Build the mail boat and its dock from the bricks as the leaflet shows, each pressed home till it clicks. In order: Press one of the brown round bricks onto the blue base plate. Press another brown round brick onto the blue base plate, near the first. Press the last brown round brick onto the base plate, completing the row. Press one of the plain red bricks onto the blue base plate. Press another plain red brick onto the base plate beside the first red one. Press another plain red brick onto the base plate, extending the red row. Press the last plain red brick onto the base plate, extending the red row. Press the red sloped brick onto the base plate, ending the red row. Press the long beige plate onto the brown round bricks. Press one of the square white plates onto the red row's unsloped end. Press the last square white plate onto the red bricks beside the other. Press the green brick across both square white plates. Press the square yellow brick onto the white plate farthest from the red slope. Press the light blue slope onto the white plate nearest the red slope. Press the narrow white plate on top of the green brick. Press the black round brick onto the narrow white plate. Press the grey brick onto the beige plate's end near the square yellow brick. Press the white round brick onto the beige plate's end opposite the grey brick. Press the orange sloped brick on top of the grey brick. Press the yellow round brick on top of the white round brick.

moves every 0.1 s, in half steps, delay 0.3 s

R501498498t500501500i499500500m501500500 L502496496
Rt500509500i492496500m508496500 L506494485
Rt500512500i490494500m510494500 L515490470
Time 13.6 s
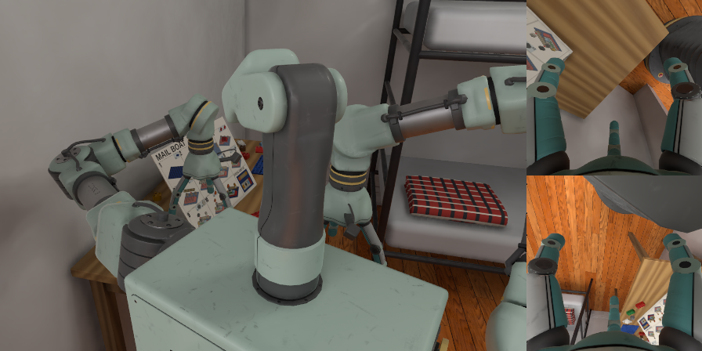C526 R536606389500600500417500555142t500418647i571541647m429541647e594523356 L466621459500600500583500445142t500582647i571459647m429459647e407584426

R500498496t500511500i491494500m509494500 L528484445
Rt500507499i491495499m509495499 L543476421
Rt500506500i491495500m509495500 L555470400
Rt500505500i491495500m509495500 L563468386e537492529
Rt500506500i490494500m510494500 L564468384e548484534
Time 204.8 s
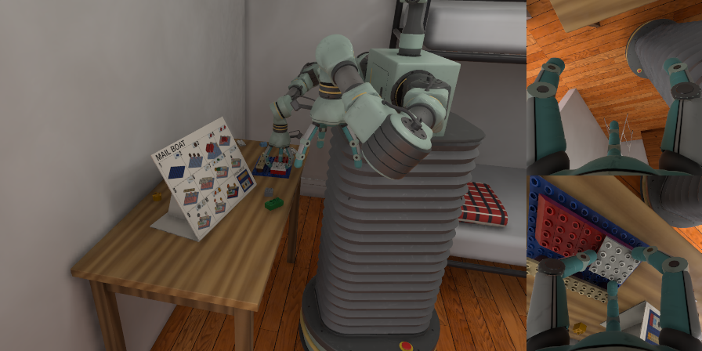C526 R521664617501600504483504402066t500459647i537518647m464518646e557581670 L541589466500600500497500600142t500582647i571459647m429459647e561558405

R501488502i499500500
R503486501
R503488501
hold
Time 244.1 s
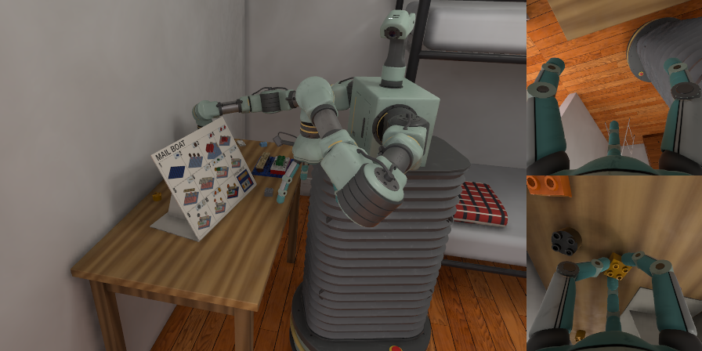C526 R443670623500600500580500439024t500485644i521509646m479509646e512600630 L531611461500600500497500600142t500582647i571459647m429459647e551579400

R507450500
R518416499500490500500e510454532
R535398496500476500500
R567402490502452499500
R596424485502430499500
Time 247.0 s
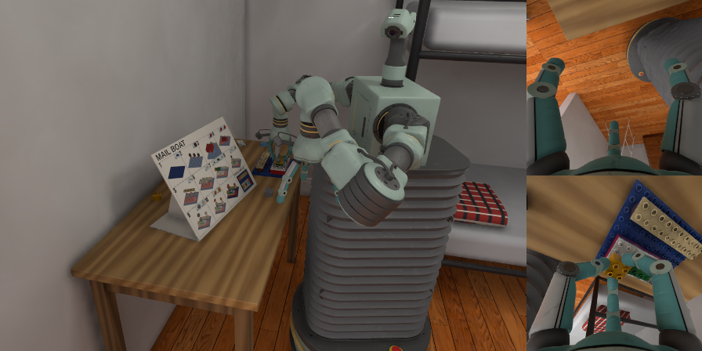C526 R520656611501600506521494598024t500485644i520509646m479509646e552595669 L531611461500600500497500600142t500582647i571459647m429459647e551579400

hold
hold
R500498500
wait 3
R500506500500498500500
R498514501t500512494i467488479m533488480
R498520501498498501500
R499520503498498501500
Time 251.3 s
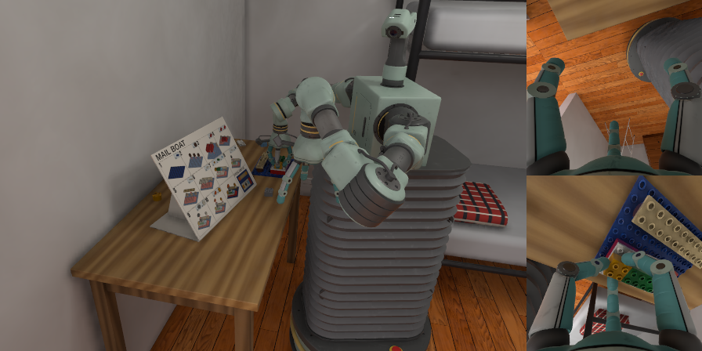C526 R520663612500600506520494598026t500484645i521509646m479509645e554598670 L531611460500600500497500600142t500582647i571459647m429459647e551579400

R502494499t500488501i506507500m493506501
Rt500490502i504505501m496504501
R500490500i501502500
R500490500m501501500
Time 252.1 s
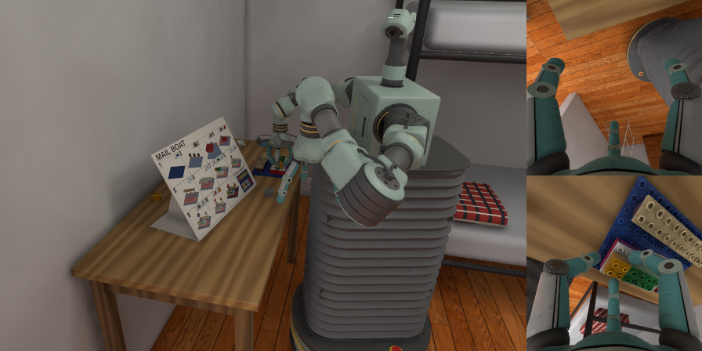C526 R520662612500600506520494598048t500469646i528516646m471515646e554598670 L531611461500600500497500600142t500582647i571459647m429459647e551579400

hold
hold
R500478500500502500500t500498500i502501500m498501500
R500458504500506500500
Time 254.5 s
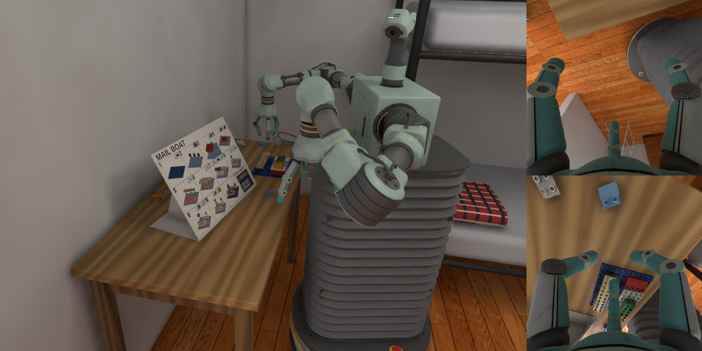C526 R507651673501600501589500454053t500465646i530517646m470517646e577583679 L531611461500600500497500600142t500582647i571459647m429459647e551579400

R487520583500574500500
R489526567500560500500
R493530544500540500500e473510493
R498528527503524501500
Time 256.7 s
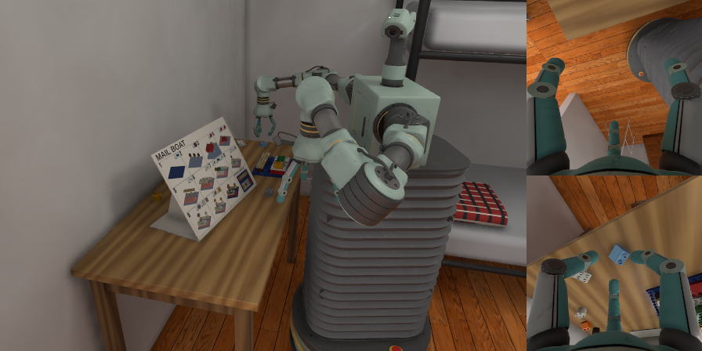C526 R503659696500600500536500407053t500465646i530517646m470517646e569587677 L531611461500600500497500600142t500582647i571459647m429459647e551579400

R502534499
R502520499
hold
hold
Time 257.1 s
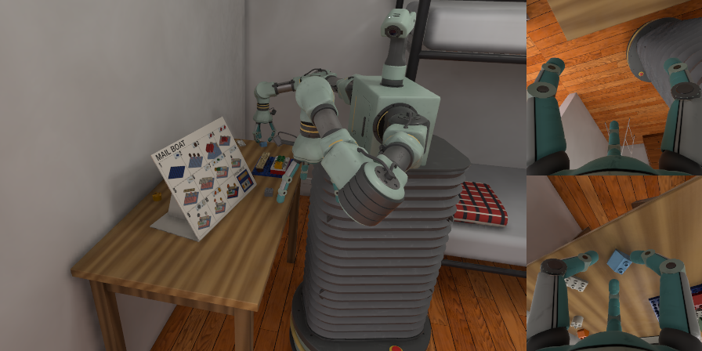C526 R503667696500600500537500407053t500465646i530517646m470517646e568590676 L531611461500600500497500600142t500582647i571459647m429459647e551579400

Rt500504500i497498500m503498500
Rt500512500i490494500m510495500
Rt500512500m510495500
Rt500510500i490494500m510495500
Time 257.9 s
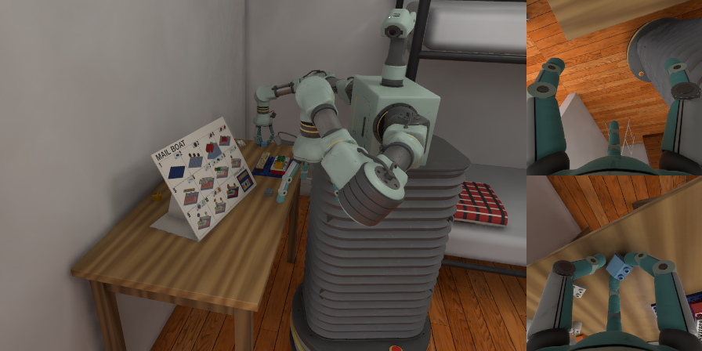C526 R503670696500600500537500407033t500478647i522512647m478512647e567591676 L531611461500600500497500600142t500582647i571459647m429459647e551579400

Ri473491484m527491484
Rt500504498i473493485m527492485
Rt500502499m527493485
Rt500501500
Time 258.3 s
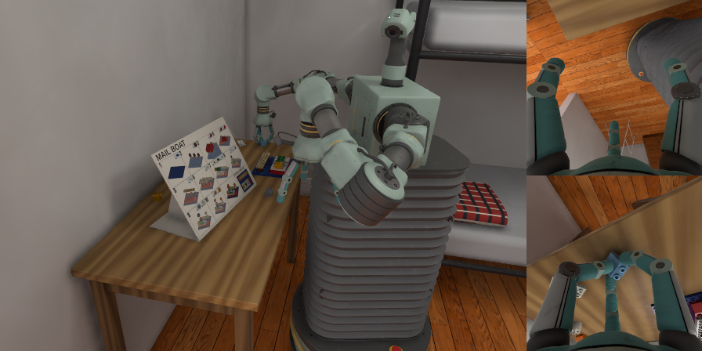C526 R503670696500600500537500407019t500491640i521505645m479505645e567591676 L531611461500600500497500600142t500582647i571459647m429459647e551579400

hold
Ri473494485m527494485
hold
Rt500500501i473495486m527495486
hold
R503486498
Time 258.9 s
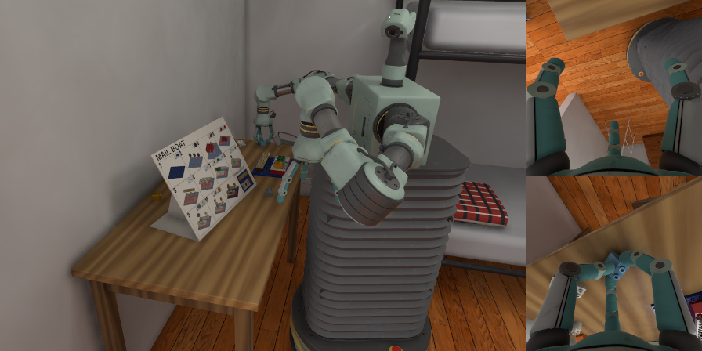C526 R503670696500600500537500407018t500492639i521505644m479505645e567591676 L531611461500600500497500600142t500582647i571459647m429459647e551579400

R503466498i473496486m527496486
R505438490500502500500t500499500i474496486
R509412480500506500500t500499501i474497487m526496487
R519402454500514500500m526497487
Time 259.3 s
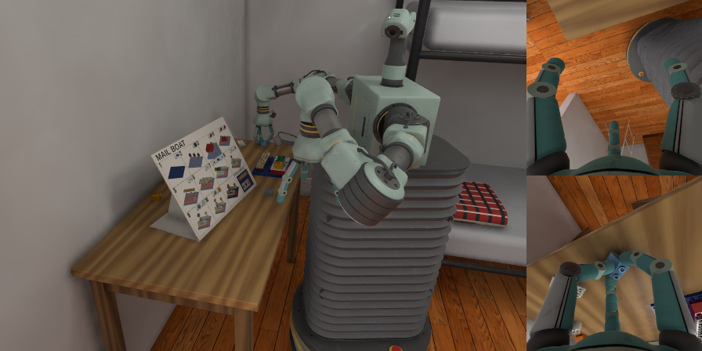C526 R503670696500600500537500407018t500492640i521505645m479505645e567591676 L531611461500600500497500600142t500582647i571459647m429459647e551579400

R533404422503522501500i473496486m527496486
R544424390504532500500
R555450367503538498500i474497486m527497486
R557474354503542498500t500499501i474497487m526497487
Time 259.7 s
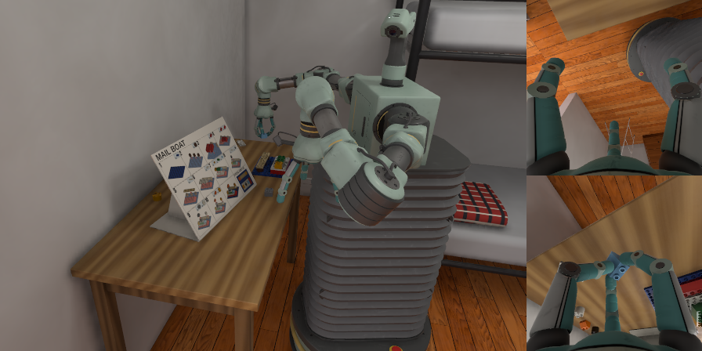C526 R504657692500600500533500406019t500491640i521505645m479505645e571587677 L531611461500600500497500600142t500582647i571459647m429459647e551579400

R561488349502542499500
R559494353503542501500i475498487m525497487
R557496361503540501500t500499501i475498488m525498488
R551500374503538501500
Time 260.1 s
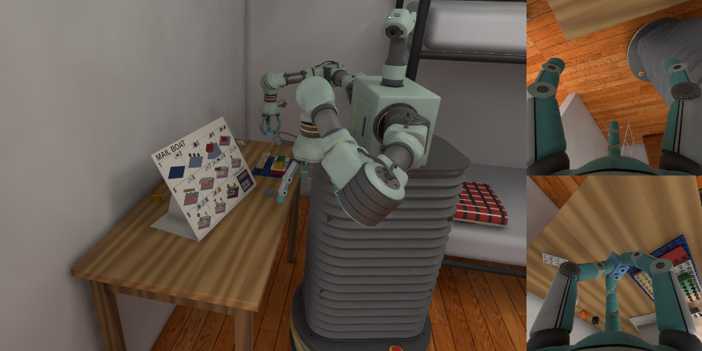C526 R512649672500600503514503401019t500490641i521506645m479506645e581582679 L531611461500600500497500600142t500582647i571459647m429459647e551579400

R545506389502532499500t500499501
R538512405502528499500
R532520425500522500500t500499500i476498488
R523526444500516500500m524498488
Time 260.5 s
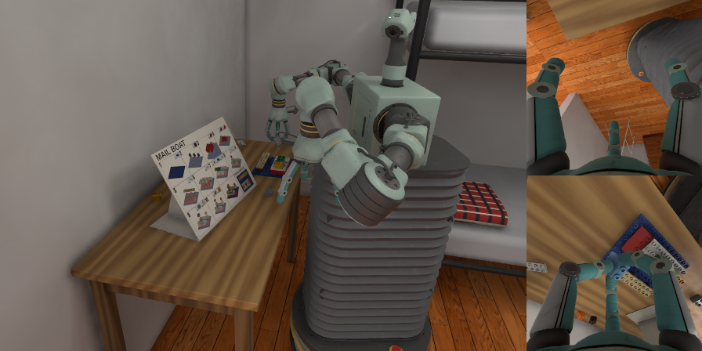C526 R520649651500600505493505400020t500489641i521506645m479506645e583581679 L531611461500600500497500600142t500582647i571459647m429459647e551579400

R516528465t500498501i476498489
R509522480t500500501i473496486m527497486
R505514492t500502499i472495485m528496485
R503508498
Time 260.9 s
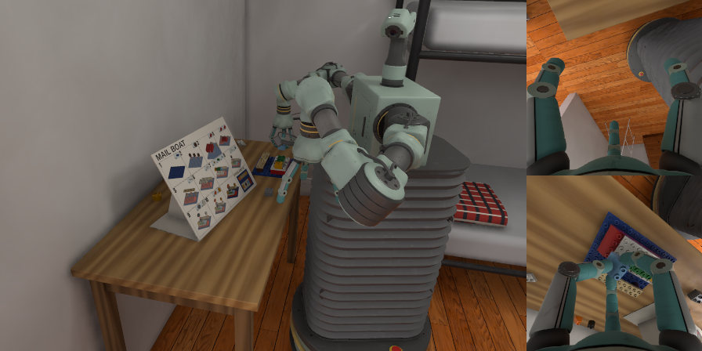C526 R525652639501600506481506402020t500489641i521506645m479506645e580583679 L531611461500600500497500600142t500582647i571459647m429459647e551579400

R502504499i473496486m527497486
R502500499500502500500m527496486
Ri471495485m528496485
Ri471495484m529495484
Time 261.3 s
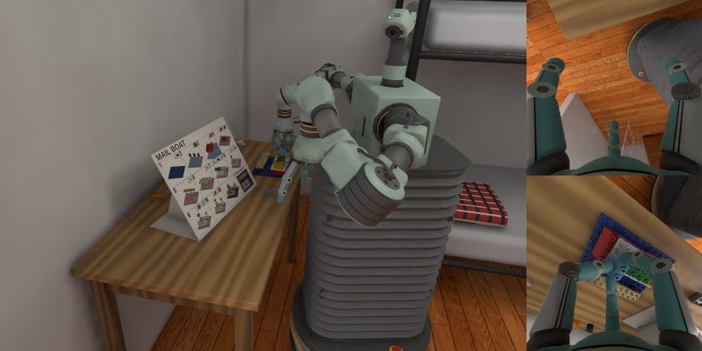C526 R525655638501600506480506402020t500489641i521506645m480506645e578584679 L531611461500600500497500600142t500582647i571459647m429459647e551579400

hold
Ri471496485
Rm529496485
hold
Rt500501500
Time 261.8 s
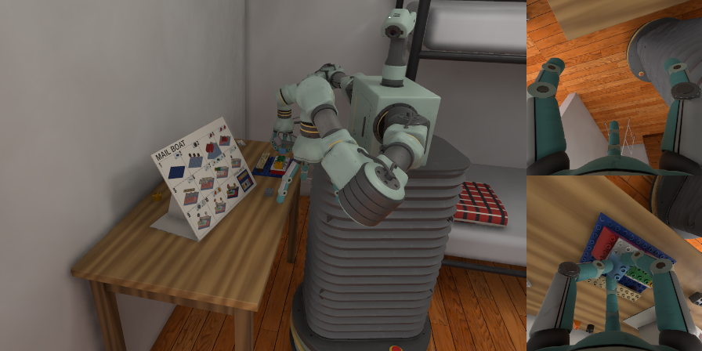C526 R525655638501600506479506402020t500489641i521506644m480506645e578584679 L531611461500600500497500600142t500582647i571459647m429459647e551579400

R501498502
R501500502i472496485
Ri472497486m528497486
Rt500499500i473497486m527497486
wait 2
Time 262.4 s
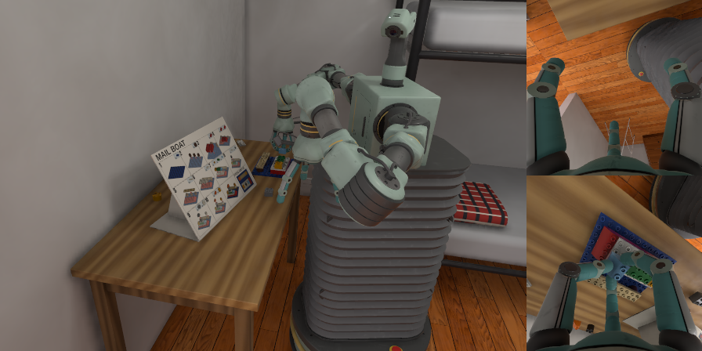C526 R525655638501600506479506402020t500489641i521506644m480506645e578584679 L531611461500600500497500600142t500582647i571459647m429459647e551579400

Rt500501500i470495484m529496484
Rt500502499i469494482m531495482
R503506501494498501500
R502512499488498503500i471496484m529496484
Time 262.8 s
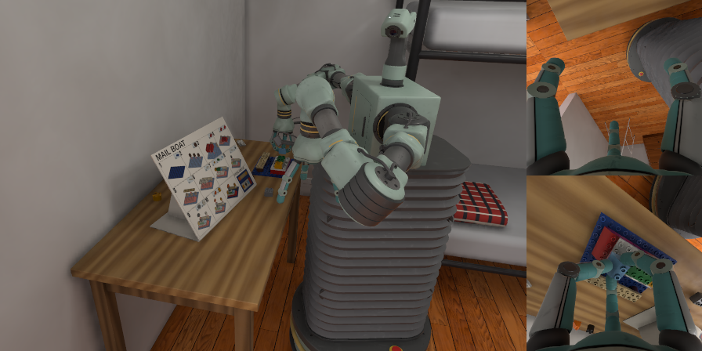C526 R525656638501600506479506402020t500488641i521506644m480506645e578584679 L531611461500600500497500600142t500582647i571459647m429459647e551579400

R502520499
R501522497491500501500i470495484m530496484
R501520495i469495483m531495483
R500514496m530495483
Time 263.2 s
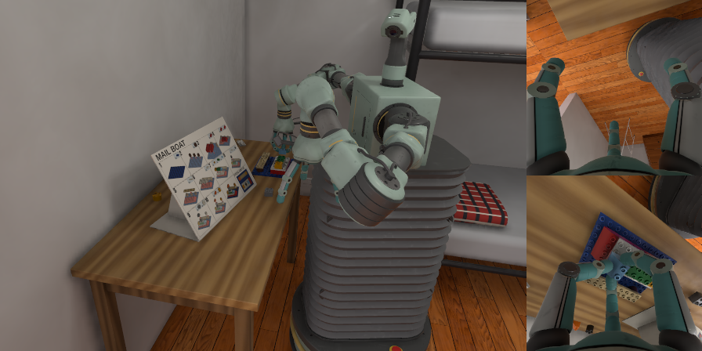C526 R525657638501600503480503402020t500489641i521506644m480506644e579584679 L531611461500600500497500600142t500582647i571459647m429459647e551579400

R500510496t500501500i470496484m530496484
R501506497
R502504499
R503502501m529496484
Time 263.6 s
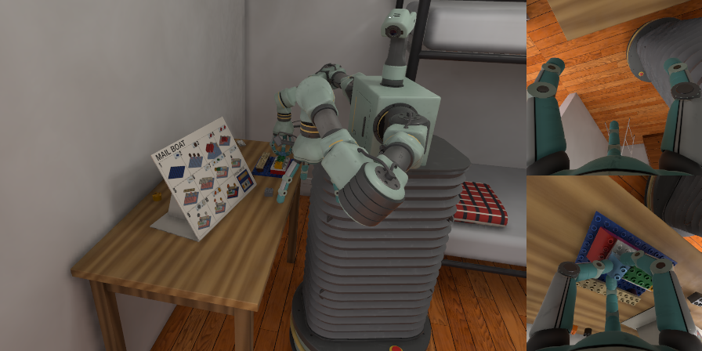C526 R525660637501600499480500402020t500489641i521506644m480506644e579584679 L531611461500600500497500600142t500582647i571459647m429459647e551579400

R502502499i471496485
R502500499t500499500m529497485
Ri471497485
Rm528497485
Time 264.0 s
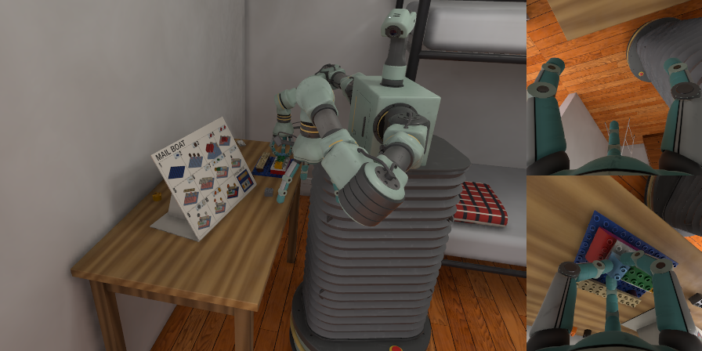C526 R525661637500600499480499402020t500489641i521506644m480506644e579584679 L531611461500600500497500600142t500582647i571459647m429459647e551579400

Rt500501500i469495483m531495483
Ri468495482m531495482
hold
Ri470496484m530496484
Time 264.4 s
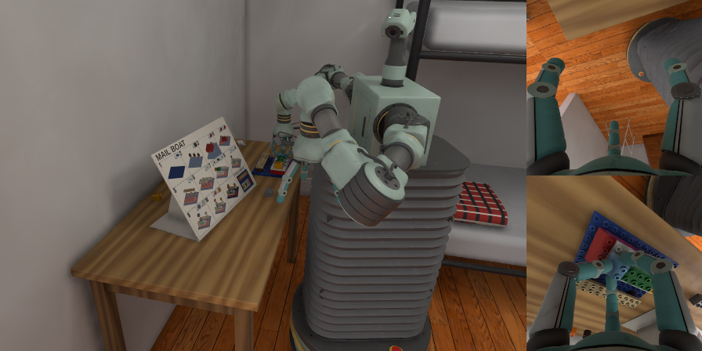C526 R525662637501600499480499402020t500488641i521506644m480506644e579584679 L531611461500600500497500600142t500582647i571459647m429459647e551579400

hold
Rm530497484
R503502501m529497484
R504510502i471497484
R504516502t500500501
R504518502m529497485
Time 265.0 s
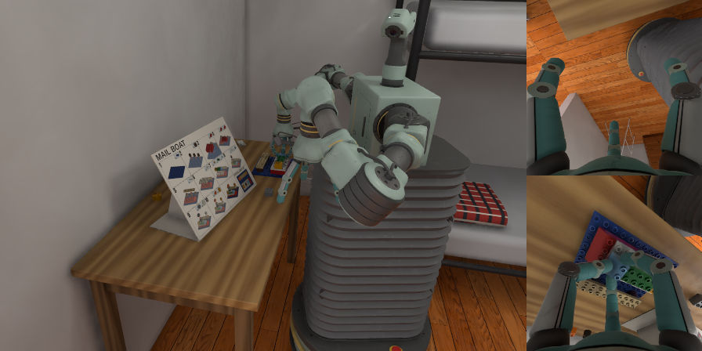C526 R525662637500600499480499402020t500489641i521506644m480506644e579584679 L531611461500600500497500600142t500582647i571459647m429459647e551579400

R504518502t500501500i470496484m530496484
R505516501
hold
Rt500507495i474490486m525490486
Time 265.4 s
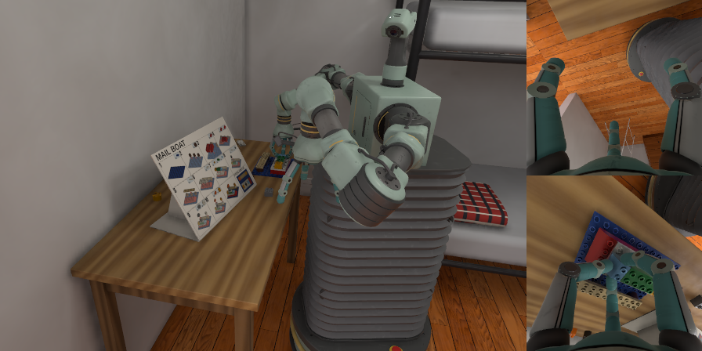C526 R525663638500600499480499402020t500489642i521507644m480507644e579585679 L531611460500600500497500600142t500582647i571459647m429459647e551579400

Rm526490486
hold
hold
R507518503
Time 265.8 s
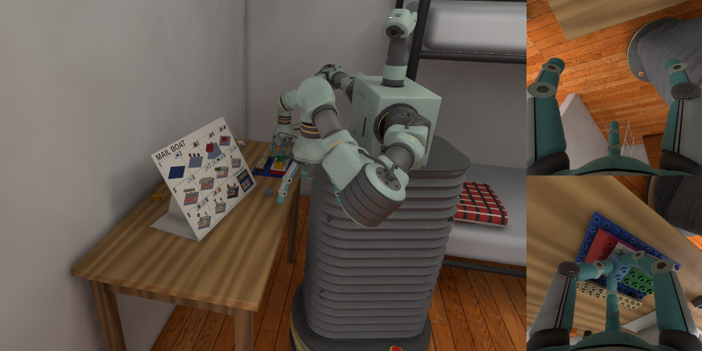C526 R525663637500600500480500402020t500489640i521507644m480506644e579585679 L531611460500600500497500600142t500582647i571459647m429459647e551579400

R508522505
hold
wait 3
R504508502t500503498i486495494m514495494
R503496501t500499500i499500500m501500500
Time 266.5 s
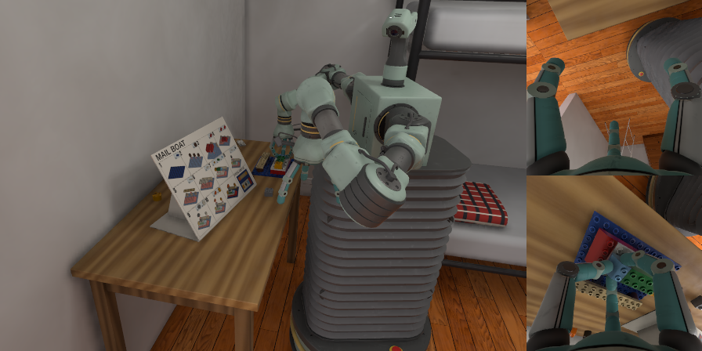C526 R525663638499600500480500402020t500489639i521507644m479506644e579585679 L531611460500600500497500600142t500582647i571459647m429459647e551579400

R501492502t500498500i501501500m499501500
R502490503t500497501i502501500m498502500
R503490505t500496501i502502500m498502500
R503492505t500488503i506505501m494505501
R502494503t500481505i510509502m491509502
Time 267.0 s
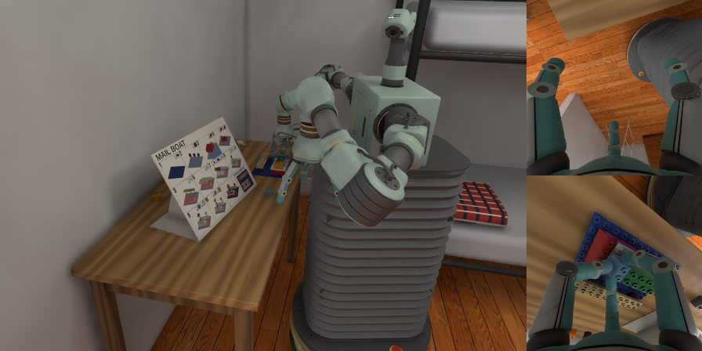C526 R525663638501600499480499402024t500488639i523507644m477507644e579585679 L531611461500600500497500600142t500582647i571459647m429459647e551579400

R502494503t500482505i508508502
R502494503t500488503i505506501m495506501
R503494505t500493502
R502494503i501502500m499502500
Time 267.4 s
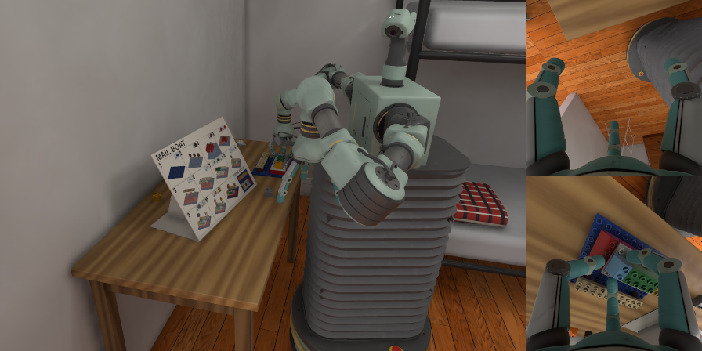C526 R525662639500600499480499402046t500472644i530514646m471514646e580584679 L531611461500600500497500600142t500582647i571459647m429459647e551579400

R502494503t500496500i502502500m498502500
Rt500497500m498502500
hold
hold
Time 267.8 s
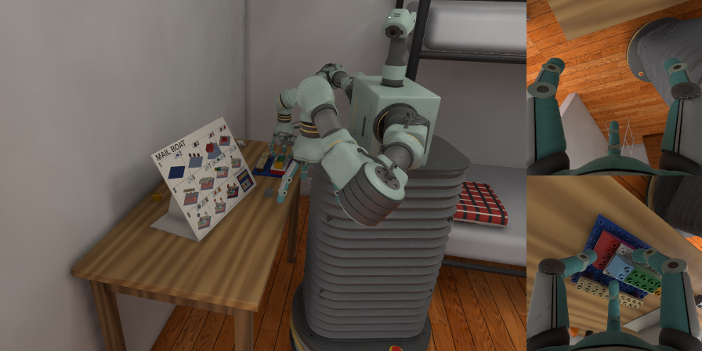C526 R526662639501600499480499402059t500463647i533518646m467518646e580584679 L531611461500600500497500600142t500582647i571459647m429459647e551579400

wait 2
R502476499t500505500i496498500m504498500
R498454504501498502500
R479436527505492501500t500501500i499500500m501500500
R456434555509484504500t500505499i493496499m507496499
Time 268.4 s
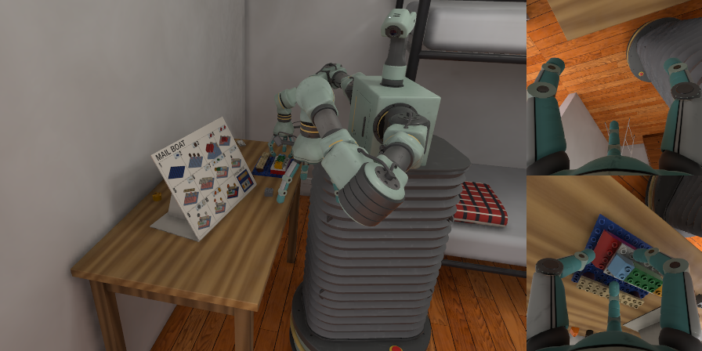C526 R526661640501600499480499402063t500461646i534519646m466520646e581583679 L531611461500600500497500600142t500582647i571459647m429459647e551579400

R425450589516476504500t500501500i498499500m501499500
R406470612519470505500t500505499i494497499m506496499
R395490628524466504500t500499501i502501501m499501501
R389498634524466504500i502501501m498501501e443520490
